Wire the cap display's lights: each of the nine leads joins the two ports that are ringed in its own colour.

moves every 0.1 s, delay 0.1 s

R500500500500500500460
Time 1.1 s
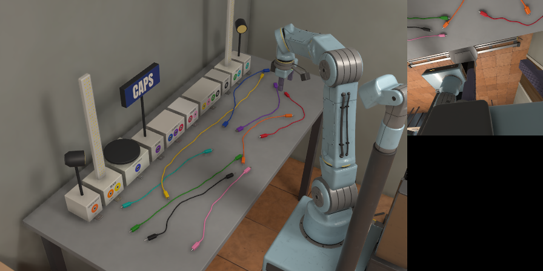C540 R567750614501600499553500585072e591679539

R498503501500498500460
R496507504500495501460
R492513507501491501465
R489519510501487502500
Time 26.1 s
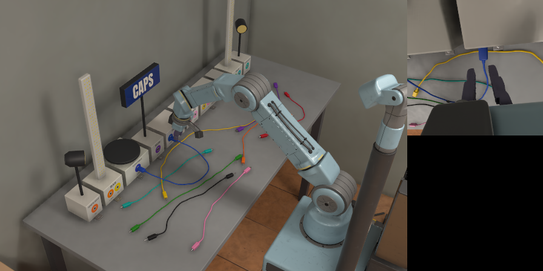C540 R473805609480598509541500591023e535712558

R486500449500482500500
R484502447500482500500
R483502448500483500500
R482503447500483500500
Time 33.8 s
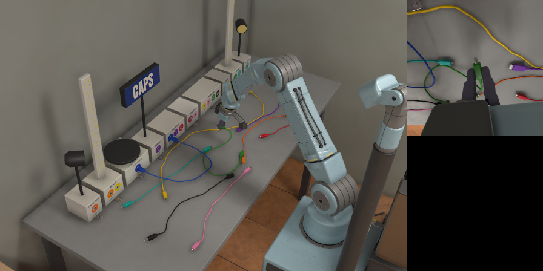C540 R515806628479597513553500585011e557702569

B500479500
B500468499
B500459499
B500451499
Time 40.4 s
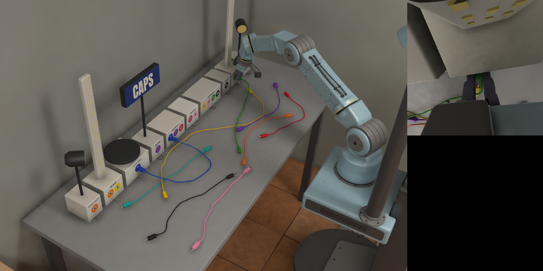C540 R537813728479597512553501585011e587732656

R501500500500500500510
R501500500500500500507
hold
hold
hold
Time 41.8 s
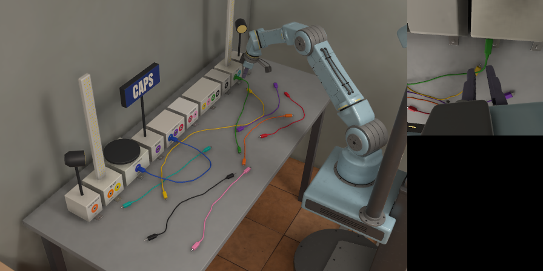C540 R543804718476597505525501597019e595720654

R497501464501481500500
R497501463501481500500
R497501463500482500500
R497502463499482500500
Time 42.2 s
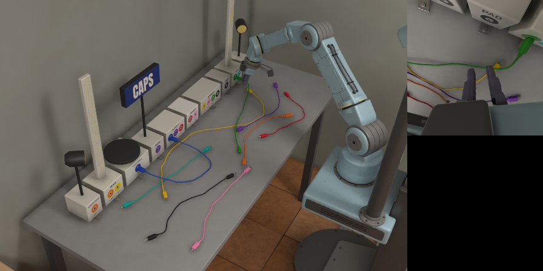C540 R542804702475597499496500600019e599712649

R497501464500481500500
R497501463500481500500
R497501463500481500500
R497502463500482499500
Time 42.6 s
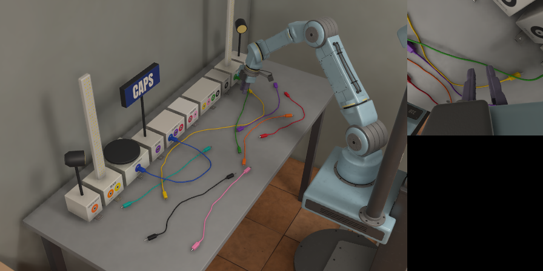C540 R541805686476597492468500595019e601707645

R497502463500482499500
R496502463500482500500
R497502464500482500500
R498501463500481500500e497493489
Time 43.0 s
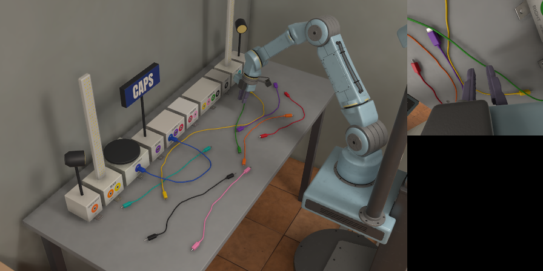C540 R540806670480597486443500582019e601704641

R497501463500481500500
R497501463500482500500
R497502464500482500500
R498502463500481500500
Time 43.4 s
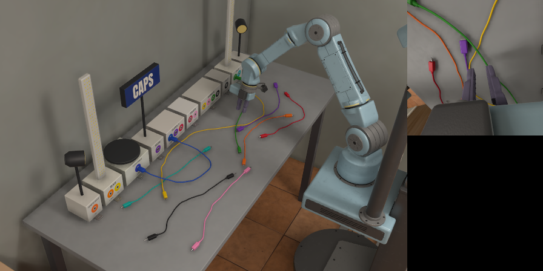C540 R539806653485597481423500563019e600701637

R497502463500481500500
R497501464500482500500
R498502464500482500500
R498502464500481500500
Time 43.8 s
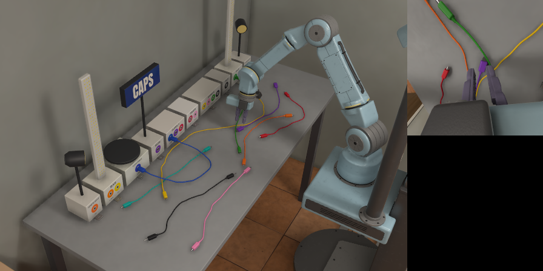C540 R537807637490597478408499539019e598700633

R498503465500481500500
R497504466500482500500
R498506469500483500500
R498507472500483500500
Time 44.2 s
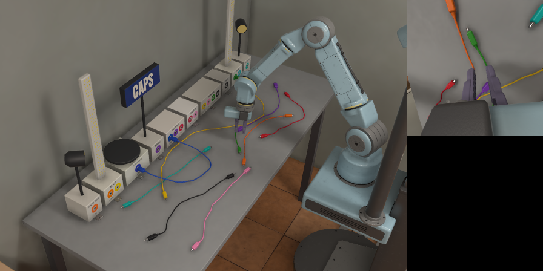C540 R536809621497597476400499508019e594700628

R499506476500485500500
R499505481500488500500
R499504487500491500500
R499503492500494500500
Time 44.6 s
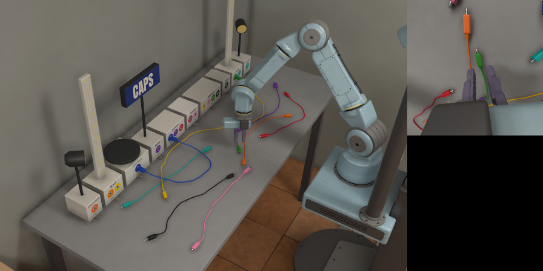C540 R536811612502597476401499489019e590701627

R500501496
hold
hold
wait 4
R500506501
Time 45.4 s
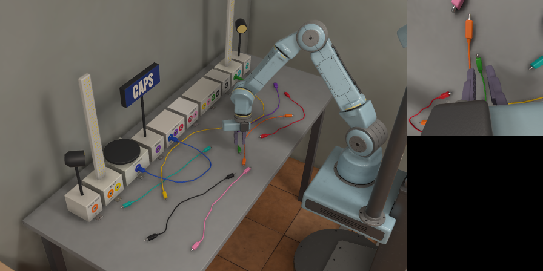C540 R536811611502597476401499487019e590701626

R500513501500501499500
R500518502499502499500
R500519502500502500500
R500516502
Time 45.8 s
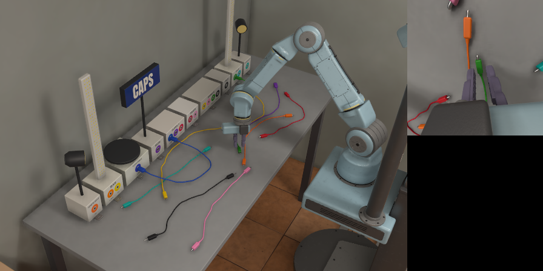C540 R536817612503597476401500489019e586705629

R500510500500501500500
R500505500
hold
hold
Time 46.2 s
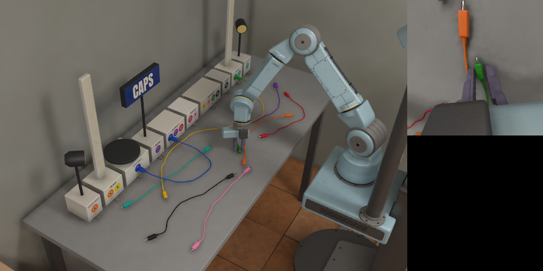C540 R536821612503597476401500490019e584707629

hold
R500500500500500500481
hold
hold
hold
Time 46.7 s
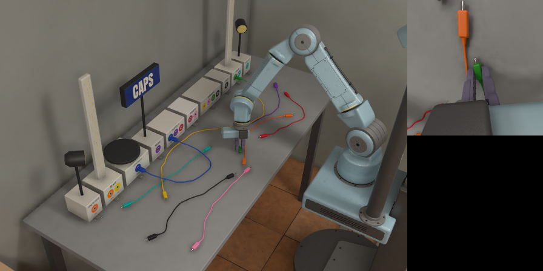C540 R536821612503597476401500490011e584707629

hold
hold
hold
hold
R500491502500501500500
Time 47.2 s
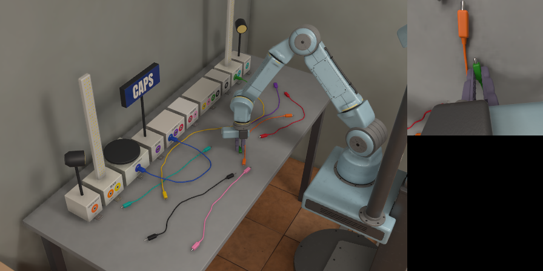C540 R536821612502597476401500490010e584707629

R499483505500504500500
R498484508500509500500
R497489511500514500500
R496491513500517500500
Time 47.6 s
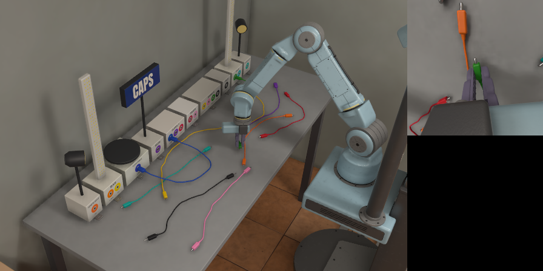C540 R535816615500597476400500500010e588703629

R496491513500518500500
R496491514500519500500
R496491514500519500500
R496491514500518500500
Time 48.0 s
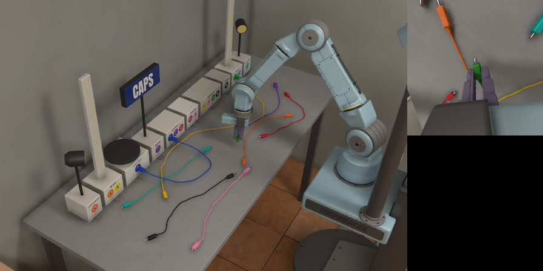C540 R534812620494597477403500524010e591701628

R496491514500518500500
R496491514500518501500
R496492514500519500500
R496494515500519500500
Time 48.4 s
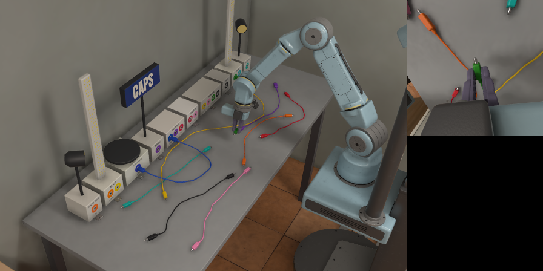C540 R532808627487597480415500553010e594698626

R495495516500518500500
R495497517500518500500e498499495
R496499517500518500500e497500495
R496499517500518500500e497500497
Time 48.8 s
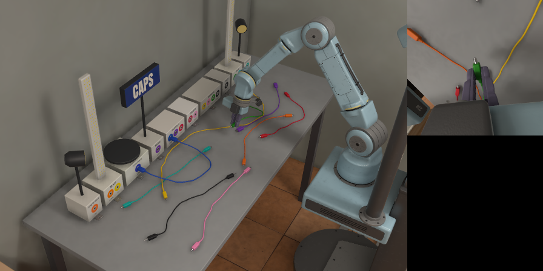C540 R530806633483597483431500572010e593698625

R496500518500519500500e496501498
R495501518500519500500e495502498
R495501518500518500500e495502498
R495500518500518500500e495502497
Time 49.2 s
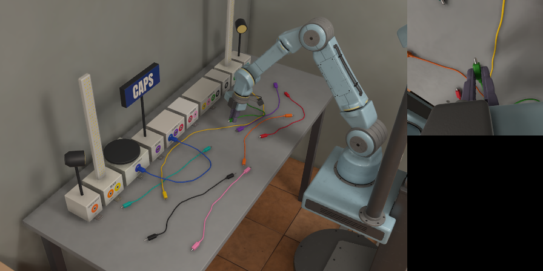C540 R528806640479597489454500589011e592698624

R495500518500518500500e494502497
R495500518500518501500e494503497
R496501518500518500500
R496501518500518500500
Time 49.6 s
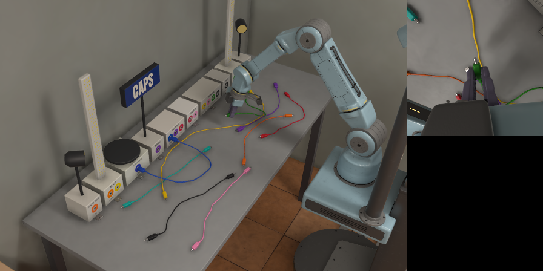C540 R526806650476597496484500599011e589700622

R496500518500519500500
R496500518500519500500
R495500518500518500500
R496501518500518500500
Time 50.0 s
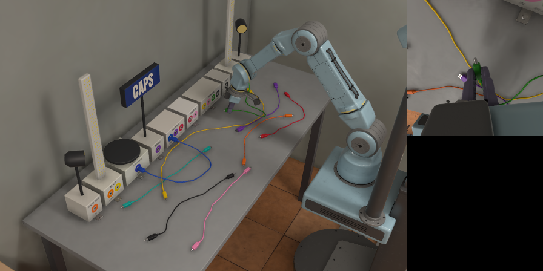C540 R524806657476597502509500600011e586701621

R496500518500518500500
R496500518500519500500
R496501520500518500500
R495507526500515500500
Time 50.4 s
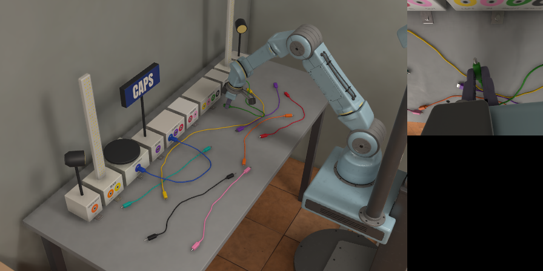C540 R522806666477597509539500592011e580705619

R493512532500512500500
R491514533500507500500
R490513528
R490509520
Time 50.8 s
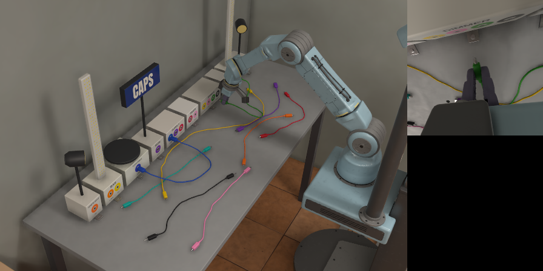C540 R519811679479597512552500585011e575714626

R491504512
R494500505
hold
hold
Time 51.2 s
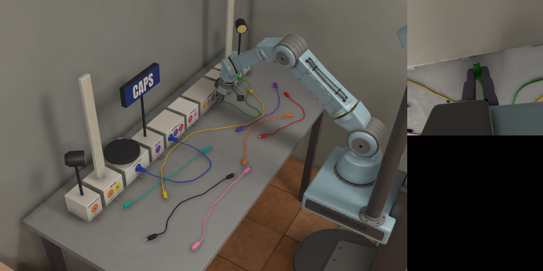C540 R516813683479597512552500585011e573717628

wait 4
R499500500
R497501502500501500500
R496501503
R496501503
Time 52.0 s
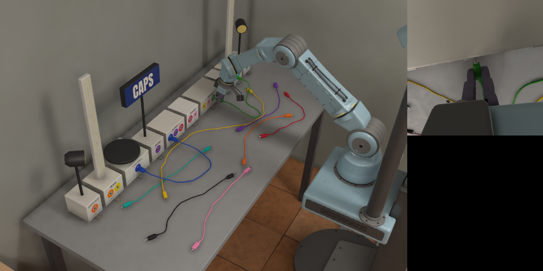C540 R515813684479597513553500585011e573718628

R497500502
R497500502
R497500502
R497500502
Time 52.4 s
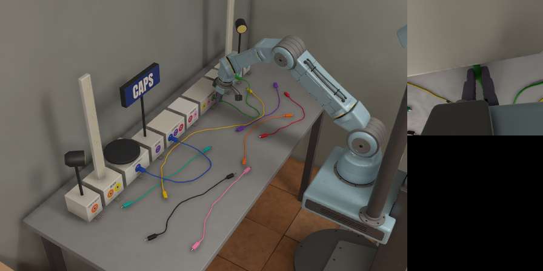C540 R513813685479597513553500585011e572720629

R496500502
R496499503
R495500503
R494500503
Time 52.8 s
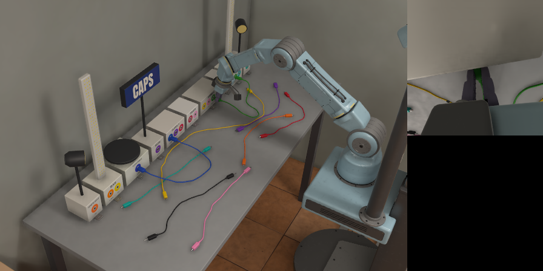C540 R513813685480597512553500585011e571720629

R493500504
R492500504
R491501505
R490501505
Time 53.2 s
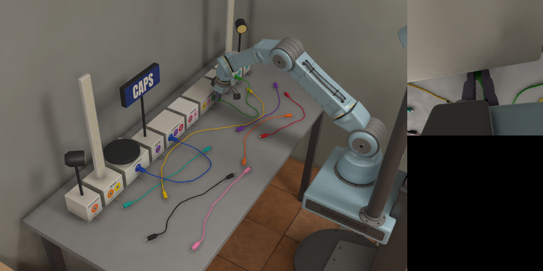C540 R512813685481597512553500585011e570721629

R490501505
hold
hold
R497500501501499501500
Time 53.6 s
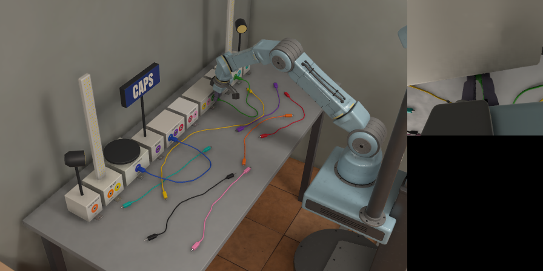C540 R511813686481597512554500584010e570722629

R500500500500500500500
R501500499
hold
hold
R500500500
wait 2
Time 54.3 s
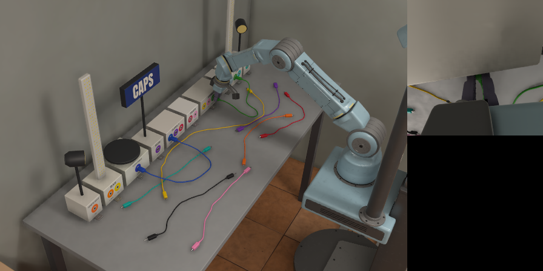C540 R511813686481597512554500584010e570722629

hold
R500500500500500500510
R500500500500500500507
hold
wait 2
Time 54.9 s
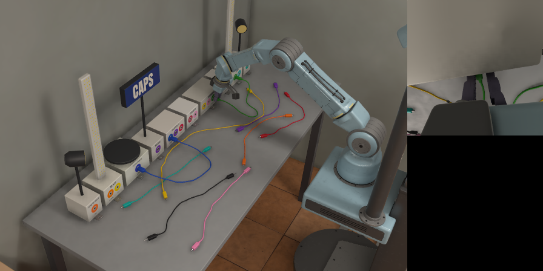C540 R511813686480597512553500585018e570722629

hold
R504492497500502500500
R508485494500504500500
R517480492500508500500
R525482495500513500500
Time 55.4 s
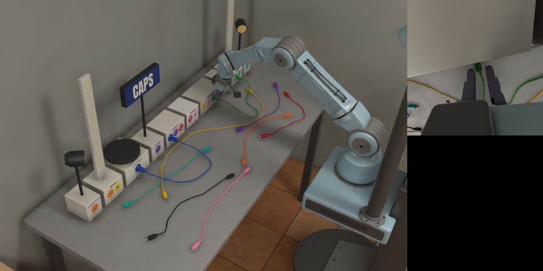C540 R514809684481597513557500582018e572719627

R534487507500516500500
R539495519500516500500
R542501527500516500500
R542503530500516500500
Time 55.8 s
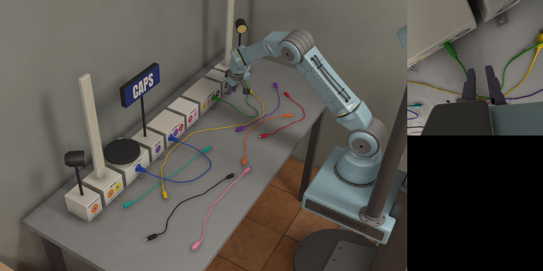C540 R531805690484597518577501564018e578710625

R542503531500516500500
R542503531500516500500
R542503530500515500500
R542504531500515500500
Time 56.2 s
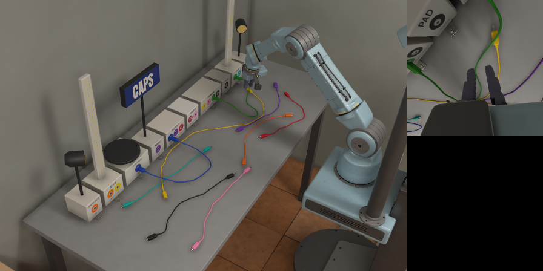C540 R547806702488597520588501547018e582709630

R541504530500516500500
R541505530500516499500
R539507529500516499500
R537507527501515500500
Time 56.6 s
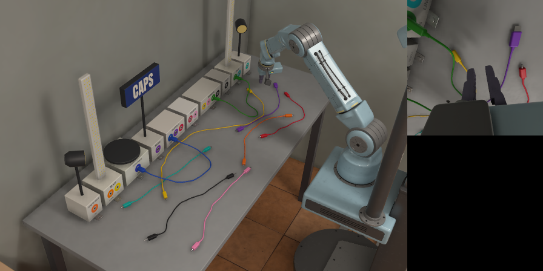C540 R566808715494597523597500524018e587711638

R531507522501513500500
R526507518500511500500
R517506513500508500500
R511504508500505500500
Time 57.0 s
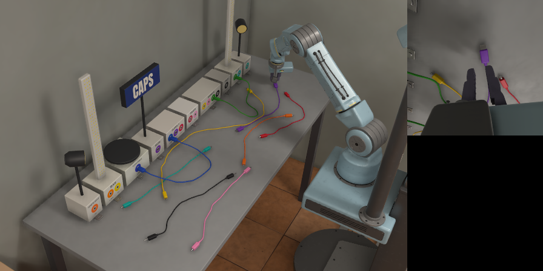C540 R579811725499597524600500505018e589716645

R506502504
R502500502500501500500e496502499
R500499500e496501497
R499500499
